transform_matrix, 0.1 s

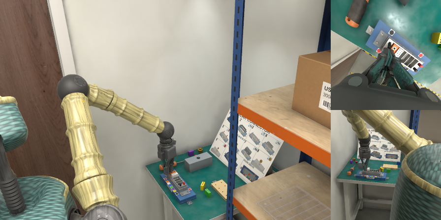R 618 -461 90, 0 -1 -100, -79 -62 1, 0. Camera -611 -378 1009, 90 -6 -43, -10 -99 -6
matrix: 0.619 -0.785 0.003 0.618 -0.785 -0.619 -0.013 -0.461 0.012 0.006 -1.000 0.090; gripper: 0.000

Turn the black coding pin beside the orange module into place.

matrix: 0.619 -0.785 0.003 0.620 -0.785 -0.619 -0.014 -0.462 0.012 0.006 -1.000 0.090
